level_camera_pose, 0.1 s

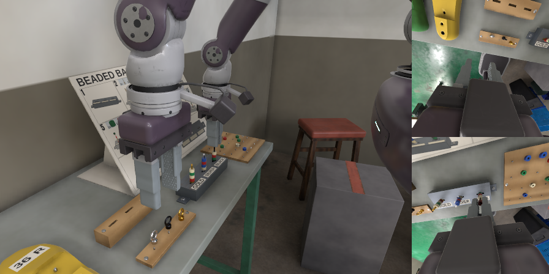R 25 301 666, 0 100 0, 46 0 89, 10. L -63 230 336, -1 100 0, 46 0 89, 40. Base. Camera 389, 0 40 92, 100 -1 0
R506575417500600500546500589010 L484558334499600500546500589040 B500500500

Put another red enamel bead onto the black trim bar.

R506576417500600501546500589000
